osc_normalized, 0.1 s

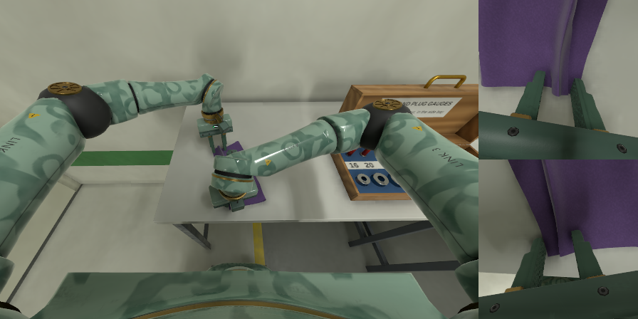R 325 18 16, 12 3 -99, 29 -96 0, 33. L 533 77 16, -21 -6 -98, -27 96 0, 32. Base. Head 0 54. Camera 148 0 479, 58 0 -81, 0 -100 0

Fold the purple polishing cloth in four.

[0.000, 0.000, 0.000, 0.000, 0.000, 0.000, 0.41, 0.000, 0.000, 0.000, 0.000, 0.000, 0.000, 0.42, 0.000, 0.000, 0.000, 0.000, 0.000]
